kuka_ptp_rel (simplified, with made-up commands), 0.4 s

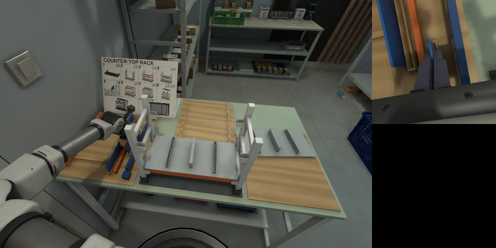R joints -74 90 107 96 101 40 -17, 824 219 851, 54 -10 -84, -19 -98 -1, 3. Torso joints 673. Base. Head -2 45. Camera 251 -3 1468, 71 -3 -70, -4 -100 0

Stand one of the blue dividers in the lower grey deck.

PTP_REL {A1 -0.56, A2 2.08, A3 -1.94, A4 1.17, A5 -2.33, A6 1.69, A7 0.39}
GRIP(0.0)
